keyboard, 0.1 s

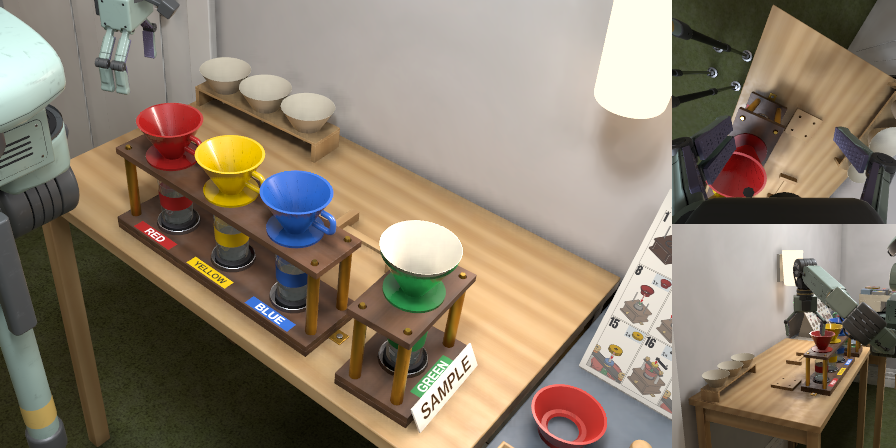R -297 653 1192, 0 100 0, 25 0 97, 117. Base. Camera 906, 4 62 78, 100 -6 0

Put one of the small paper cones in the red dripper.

> d5 f6 w17 z3
